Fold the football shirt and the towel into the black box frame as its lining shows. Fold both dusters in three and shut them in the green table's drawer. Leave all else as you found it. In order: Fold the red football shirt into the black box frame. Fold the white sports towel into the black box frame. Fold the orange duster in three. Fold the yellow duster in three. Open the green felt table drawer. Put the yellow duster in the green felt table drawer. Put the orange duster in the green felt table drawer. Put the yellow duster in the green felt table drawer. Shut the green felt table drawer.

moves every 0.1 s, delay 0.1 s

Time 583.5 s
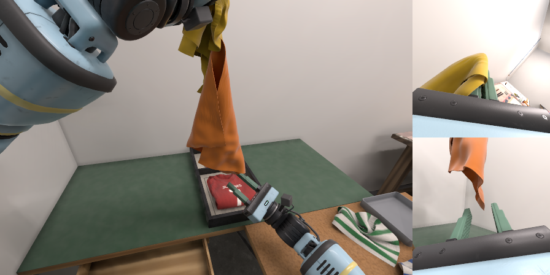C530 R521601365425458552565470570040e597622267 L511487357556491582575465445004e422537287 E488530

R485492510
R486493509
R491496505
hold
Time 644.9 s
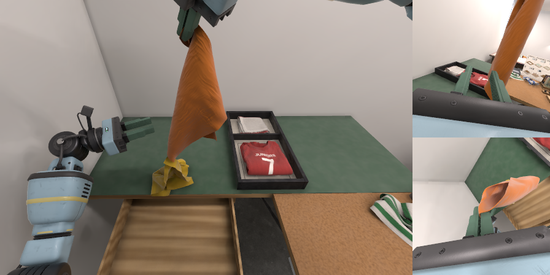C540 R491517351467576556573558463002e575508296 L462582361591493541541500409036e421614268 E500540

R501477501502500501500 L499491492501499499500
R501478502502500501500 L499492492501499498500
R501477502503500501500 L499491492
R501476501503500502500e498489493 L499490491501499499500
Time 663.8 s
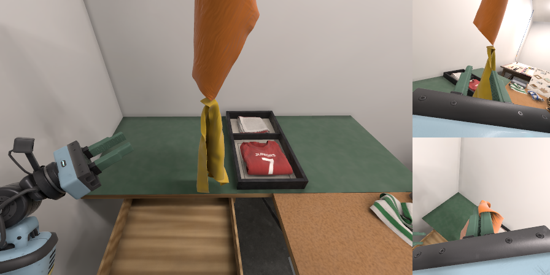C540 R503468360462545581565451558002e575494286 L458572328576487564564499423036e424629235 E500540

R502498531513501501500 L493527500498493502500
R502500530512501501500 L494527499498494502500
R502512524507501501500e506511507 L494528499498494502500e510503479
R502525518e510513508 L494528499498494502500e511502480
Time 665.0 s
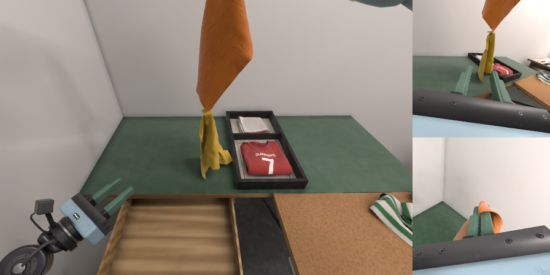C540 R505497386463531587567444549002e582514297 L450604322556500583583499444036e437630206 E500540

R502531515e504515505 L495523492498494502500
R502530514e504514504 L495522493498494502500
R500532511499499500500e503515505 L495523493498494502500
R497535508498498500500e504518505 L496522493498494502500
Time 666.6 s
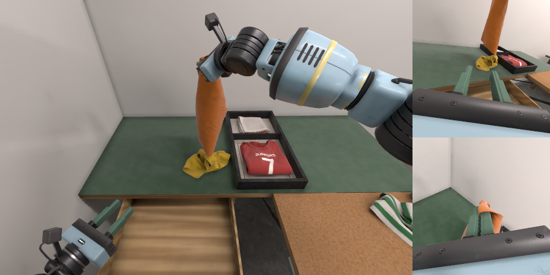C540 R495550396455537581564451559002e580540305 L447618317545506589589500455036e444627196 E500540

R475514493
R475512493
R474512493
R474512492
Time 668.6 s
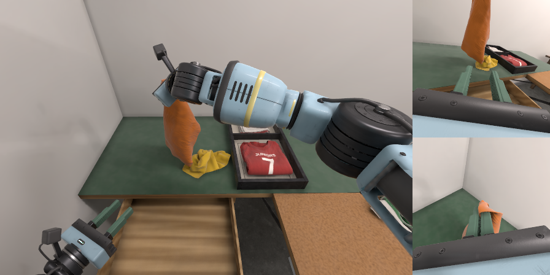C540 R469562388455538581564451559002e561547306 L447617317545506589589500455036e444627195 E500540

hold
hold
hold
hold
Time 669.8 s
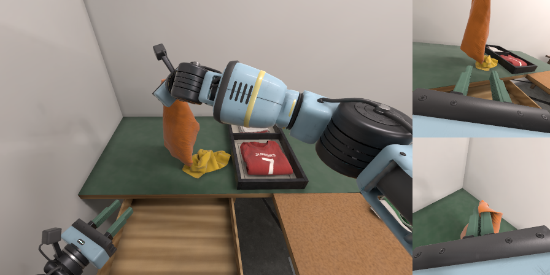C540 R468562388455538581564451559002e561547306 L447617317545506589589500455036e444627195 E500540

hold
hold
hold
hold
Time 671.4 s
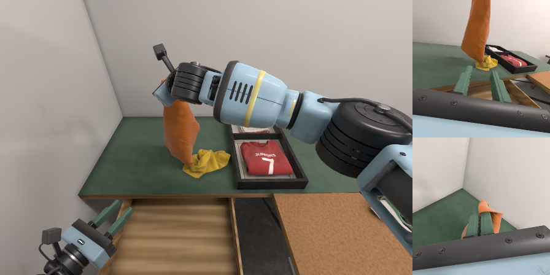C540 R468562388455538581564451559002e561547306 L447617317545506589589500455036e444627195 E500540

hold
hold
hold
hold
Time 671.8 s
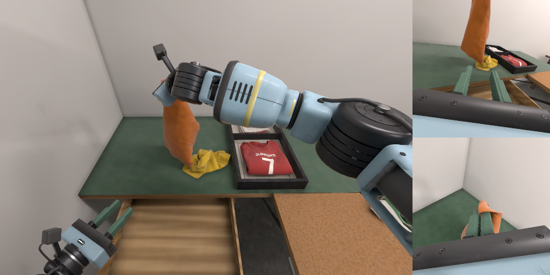C540 R468562388455538581564451559002e561547306 L447617317545506589589500455036e444627195 E500540

hold
R495508494498499500500
R489517489497498501500
R486521487496498501500
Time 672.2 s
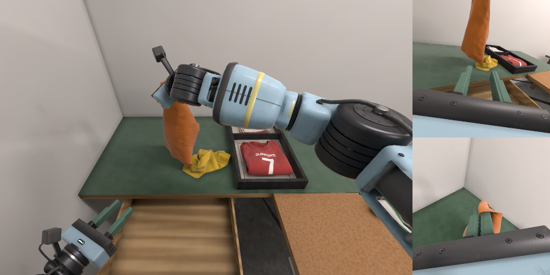C540 R466566386454539579564452561002e560549306 L447617317545506589589500455036e444627195 E500540

R486521487496498501500
R486520487496498501500
R486521487496498501500
R486520487496498501500
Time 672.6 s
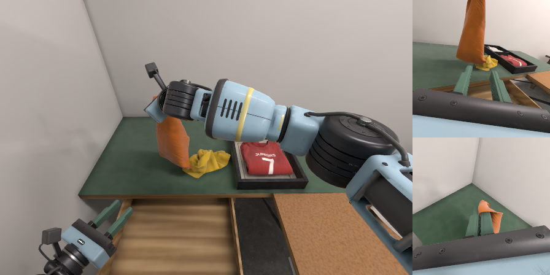C540 R460575380451543576563457565002e557554306 L447617317545506589589500455036e444627195 E500540

R486520487496498501500
R486521487496498501500e492508498
R488520487496498501500e494507498
R497513483497499499500e503505499
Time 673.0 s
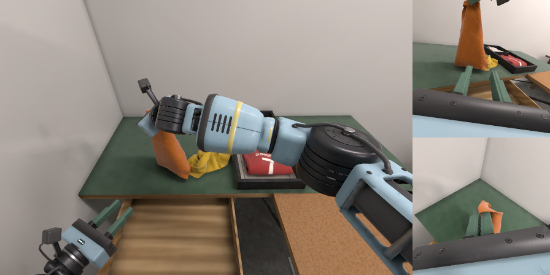C540 R454584374448547571561462569002e554558305 L447617317545506589589500455036e444627195 E500540

R507508480498501497500e512502501
R512504479498501497500
R512504480498501497500
R507502488
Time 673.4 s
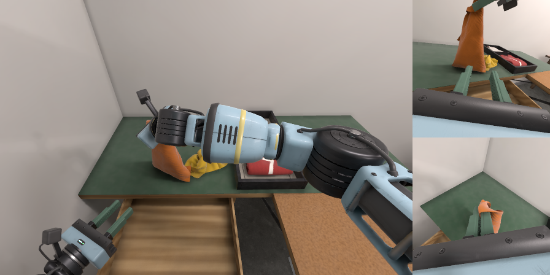C540 R458587365451551571561462570002e559559305 L447617317545506589589500455036e444627195 E500540

R502501496
hold
R500500500
hold
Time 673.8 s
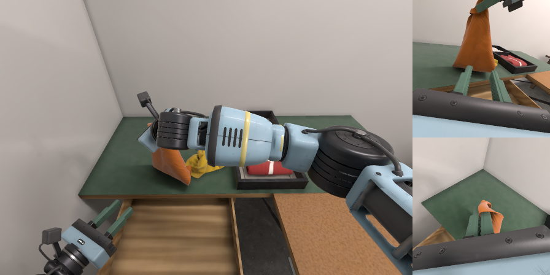C540 R459587364451551571560461570002e560559305 L447617317545506589589500455036e444627195 E500540

hold
hold
hold
hold
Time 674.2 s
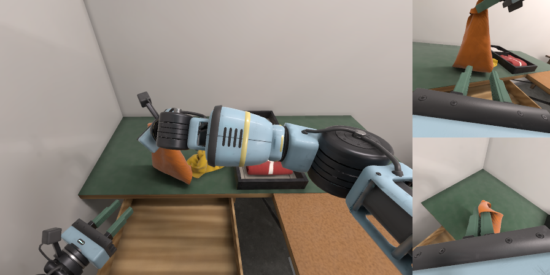C540 R459587364451551571560461570002e560559305 L447617317545506589589500455036e444627195 E500540

hold
hold
hold
hold
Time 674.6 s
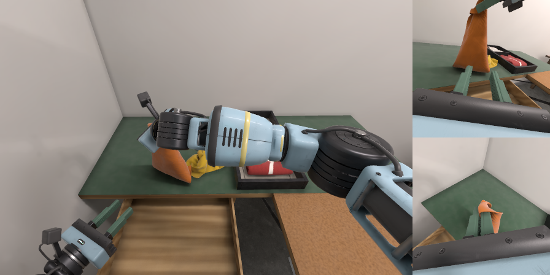C540 R459587364451551571560461570002e560559305 L447617317545506589589500455036e444627195 E500540

hold
hold
hold
hold
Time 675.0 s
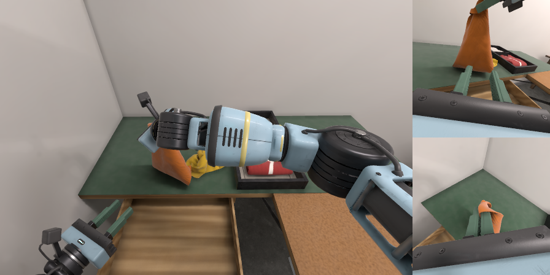C540 R459587364451551571560461570002e560559305 L447617317545506589589500455036e444627195 E500540

hold
hold
hold
hold
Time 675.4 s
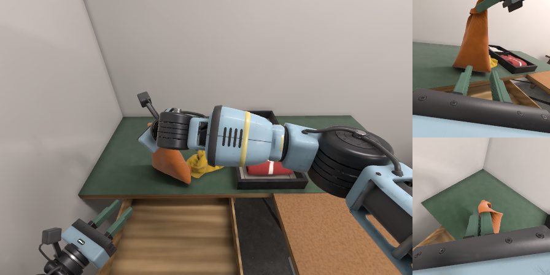C540 R459587364451551571560461570002e560559305 L447617317545506589589500455036e444627195 E500540

hold
hold
hold
Re499507498
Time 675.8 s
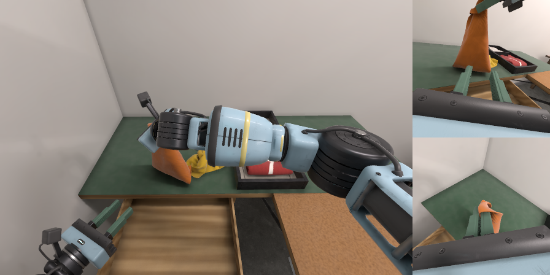C540 R459587364451551571560461570002e560559305 L447617317545506589589500455036e444627195 E500540

Re497520496
Re496529494
Re494532493
Re492531491
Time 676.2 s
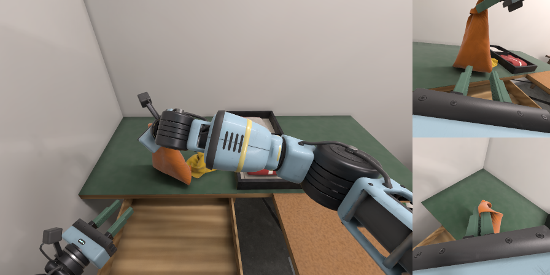C540 R459587364451552570560462570002e559570303 L447618317545506589589500455036e444627195 E500540

Re490530489
R500499501e488528488
Re486527487
Re485526486
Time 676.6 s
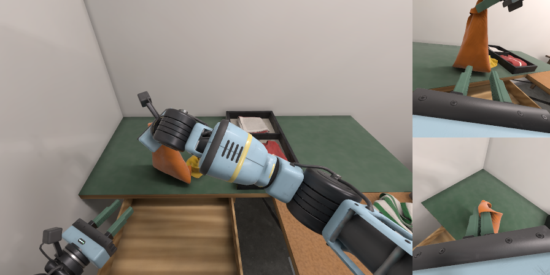C540 R459587365451552570560462570002e554582298 L447618317545506589589500455036e444627196 E500540

Re484524485
R500500500e488516489
hold
hold
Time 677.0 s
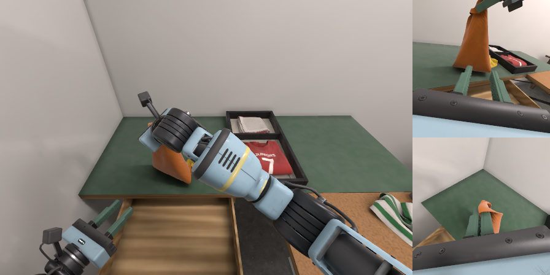C540 R459587365451551571560461570002e549589294 L447618317545506589589500455036e444627196 E500540

hold
hold
hold
hold
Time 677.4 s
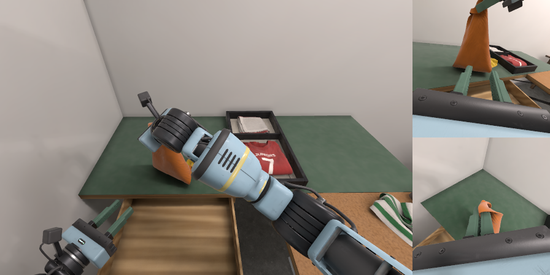C540 R459587365451551571560461570002e549589294 L447618317545506589589500455036e444627196 E500540

hold
hold
hold
hold
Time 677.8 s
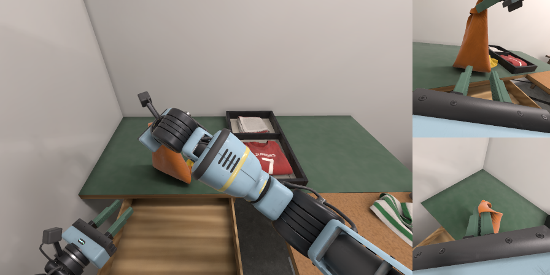C540 R459587365451551571560461570002e549589294 L447618317545506589589500455036e444627195 E500540

R508502492500501498500
R515503483500501497500
R518503480499501497500
R517502481499502496500
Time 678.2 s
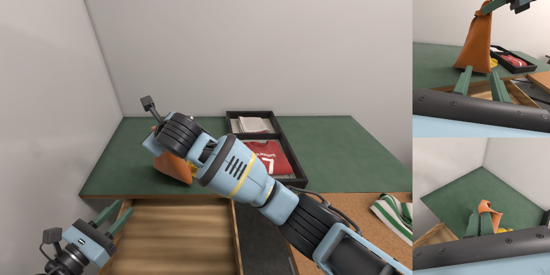C540 R464588359454553571560460569002e554592293 L447618317545506589589500455036e444627196 E500540

R517502482499502496500
R517502482499501496500
R517502482499501497500
R517503482499501497500
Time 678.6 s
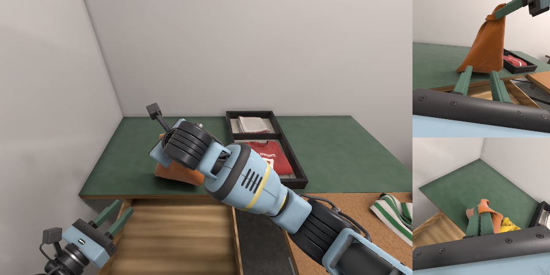C540 R472589351459556572559457568002e559595291 L447618317545506589589500455036e444627195 E500540

R516502482499501497500
R516502484500500497500
R516502485500500497500
R516502485
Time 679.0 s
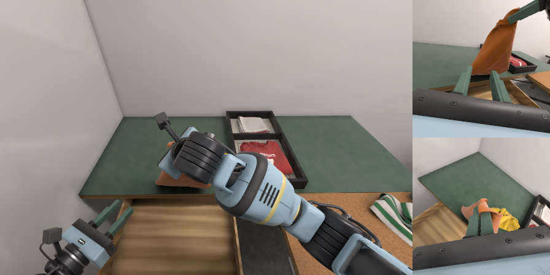C540 R479590344462558572558455568002e565598289 L447618317545506589589500455036e444627195 E500540

R516502484499500498500
R516503484499500497500
R516503485499500497500
R516502485
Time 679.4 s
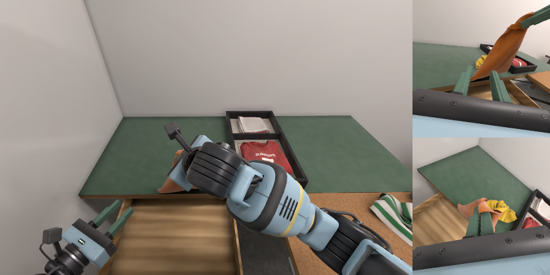C540 R485591338464560571557454568002e569600288 L447618317545506589589500455036e444627196 E500540

R516502484500500498500
R515502485500500497500
R509502491
hold
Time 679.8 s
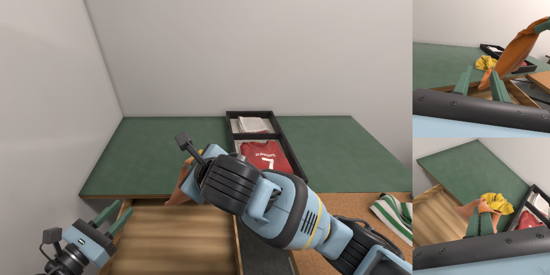C540 R492592331466561571555452568002e575602286 L447618317545506589589500455036e444627196 E500540

R500500500
hold
hold
hold
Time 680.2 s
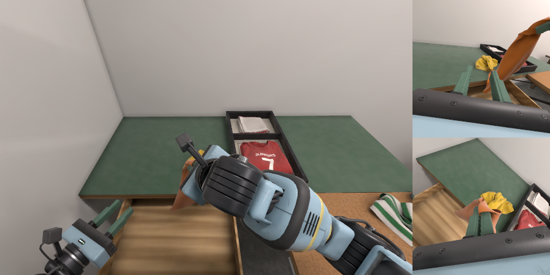C540 R492592331466561571555452568002e575602286 L447618317545506589589500455036e444627196 E500540

hold
hold
hold
hold
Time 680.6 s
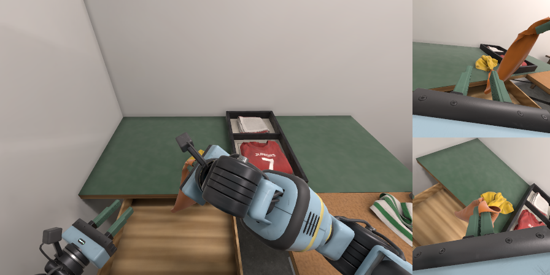C540 R492592331466561571555452568002e575602286 L447618317545506589589500455036e444627195 E500540

hold
hold
hold
hold
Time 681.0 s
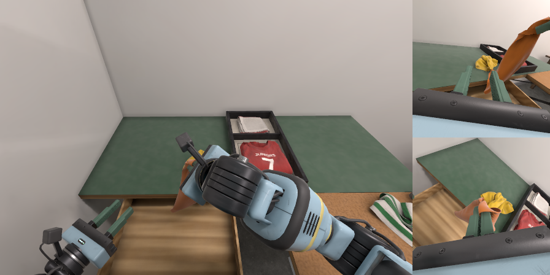C540 R492592331466561571555452568002e575602286 L447618317545506589589500455036e444627195 E500540

hold
hold
hold
hold
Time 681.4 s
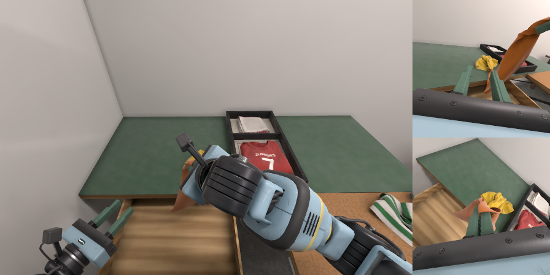C540 R492592331466561571555452568002e575602286 L447618317545506589589500455036e444627195 E500540

hold
hold
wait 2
L502505501497502503500
L503511503493505506500
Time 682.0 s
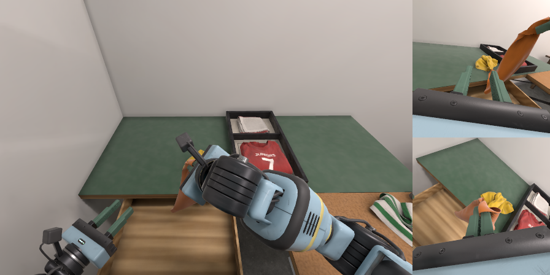C540 R492592331466561571555452568002e575602286 L448619318546508588589501454036e443627196 E500540

L502514503491506506500
L502514503490506506500
L503513503491507507500
L503513502491507507500
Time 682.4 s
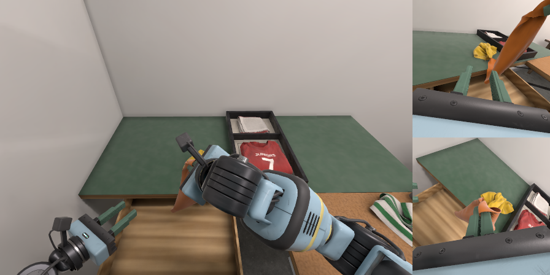C540 R492592331466561571555452568002e575602286 L449624319553525581584503445036e436629201 E500540

L502513502491506506500
L503513502491506506500
L503513502491506506500
L502513502491506507500
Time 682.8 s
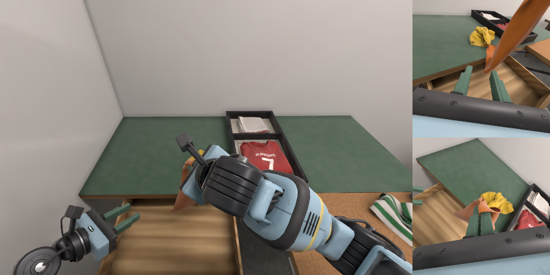C540 R492592331466561571555452568002e575602286 L450630320557540572578502437036e430629207 E500540

L502514502491507507500
L502512502491506506500
L501507501494503504500
hold
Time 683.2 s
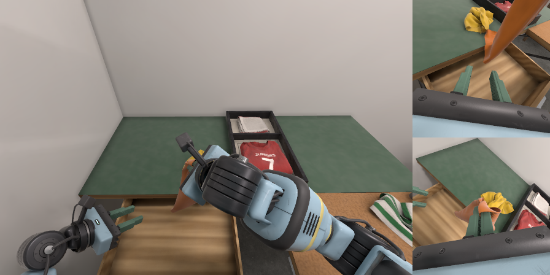C540 R492592331466561571555452568002e575602286 L451635320558553562573500431036e425629213 E500540

L500500500
hold
R499500500500499499500
R496496500502496496500
R493491499504492492500e500486512
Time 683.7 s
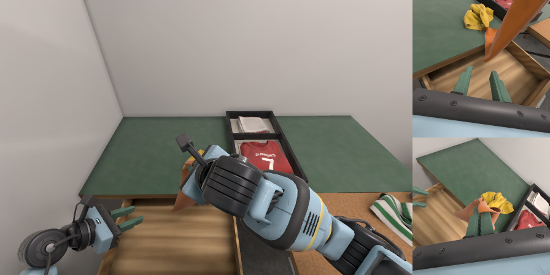C540 R492592331466562571555452568002e575602286 L451635320558553562573500431036e425629214 E500540

R492489499505490490500
R492489500505490489500
R492489499505490490500
R492489499505490490500
